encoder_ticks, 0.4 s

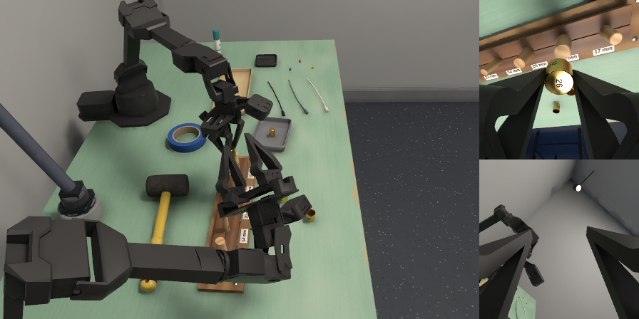R joints 19 23 100 123 106 5, 414 -171 335, -22 78 59, 68 -30 66, 54. L joints 52 30 61 1 81 27, 381 46 149, 7 -12 -99, 43 90 -8, 26. Camera 443 -712 774, -4 76 -65, 100 -1 -7
2269,2312,3189,3443,3259,2108,54,2644,2393,2741,2060,2966,2352,26

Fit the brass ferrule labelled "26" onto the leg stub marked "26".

2263,2307,3194,3440,3263,2111,53,2650,2471,2652,2049,3058,2349,16
